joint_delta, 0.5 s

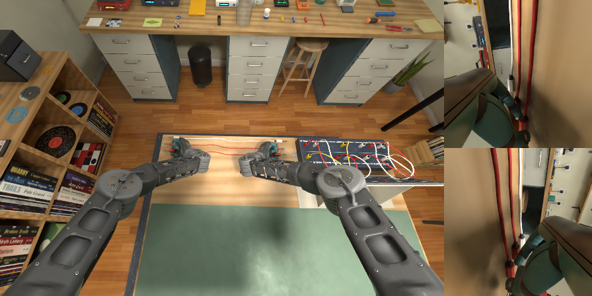R joints 60 13 -121 58 19 -83 69, 566 -267 20, -2 -84 -54, 100 -3 1, 11, tips 15 28 125, 15 65 125, 7 44 74, -10 40 66. L joints 57 7 -118 47 17 -79 64, 590 244 15, 1 85 -52, -100 1 0, 12, tips 15 -28 124, 15 -66 126, 6 -43 74, -10 -40 66. Torso joints 515. Base. Head 0 65. Camera 220 0 837, 42 0 -91, 0 -100 0

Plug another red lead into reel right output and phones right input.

R477498522484476504495499t500500500i500500500m500500500r500500500 L489489501475496513501499t500499501i500500500m500500499r500500499 B500500500 E501500
